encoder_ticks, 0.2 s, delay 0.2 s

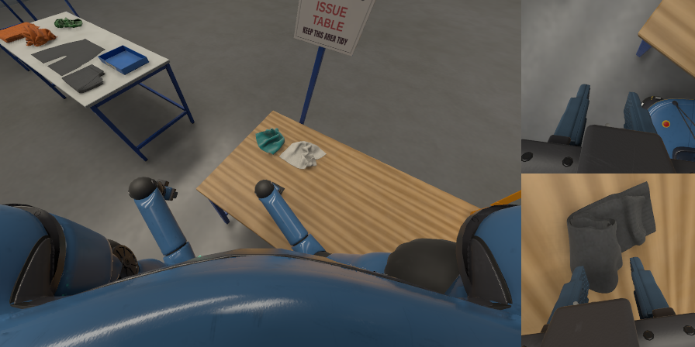R joints -34 0 98 -17 -93 -16, 425 -60 85, 23 -20 -95, 71 -63 31, 50. L joints 32 -7 124 2 -96 -42, 400 403 192, 32 15 -93, -15 -97 -21, 42. Torso joints 789. Base. Head 0 60. Camera 97 1 898, 50 0 -87, 0 -100 0
1656,2045,3166,1849,988,1866,50,2409,1967,3463,2074,953,1573,42,789,0,0,2048,2049,2731

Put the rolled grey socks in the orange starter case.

1631,2053,3136,1830,993,1927,55,2410,1967,3462,2074,953,1573,42,789,0,0,2048,2050,2730
